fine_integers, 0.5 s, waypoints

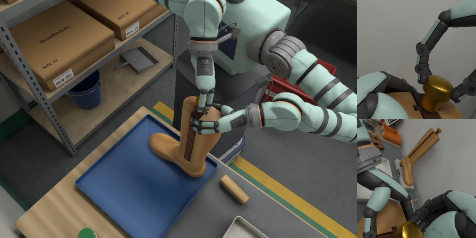R 405 228 400, 0 0 -100, 65 76 -1, 26, tips 13 23 104, 18 61 105, 3 61 105. L 407 235 349, 16 -90 -40, -98 -17 1, 50, tips 13 -9 105, 18 -71 105, 4 -71 106. Camera 739 477 934, -39 -38 -84, -75 65 6
40542,22842,40027,-10805,-29468,82,2563,1308,2278,10411,1803,6109,10512,304,6092,10456,40684,23468,34852,16634,-13909,10773,4963,1264,-869,10454,1815,-7061,10549,366,-7123,10566

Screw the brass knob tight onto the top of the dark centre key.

40669,22864,40075,-9979,-29764,-10,2980,1281,2025,10410,1768,6365,10526,288,6316,10472,40660,23544,34798,16639,-13910,10785,3512,1515,-4721,9354,1778,-4500,10024,376,-5621,10269
